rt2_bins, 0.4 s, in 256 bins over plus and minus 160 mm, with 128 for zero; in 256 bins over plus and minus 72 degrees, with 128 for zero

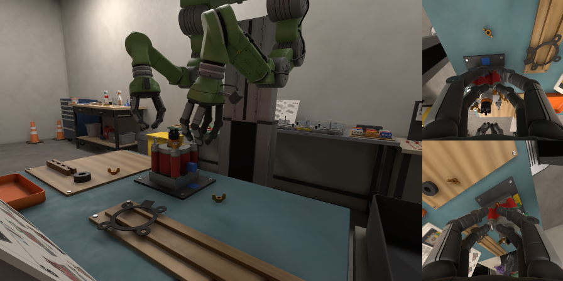R 434 -100 172, 5 23 -97, -87 49 7, 12, tips 18 -14 147, 18 15 147, -18 14 147, -18 -13 146. L 462 117 162, -3 -21 -98, 99 -11 -1, 12, tips 19 14 146, 18 -14 147, -18 -14 147, -18 14 147. Base. Camera 889 427 263, -82 -53 -20, -55 84 3

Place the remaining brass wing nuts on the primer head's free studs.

0 161 93 96 123 126 195 230 128 128 128 128 128 128 128 128 128 128 128 128 121 160 74 133 127 186 230 128 128 128 128 128 128 128 128 128 128 128 128 128 128 128
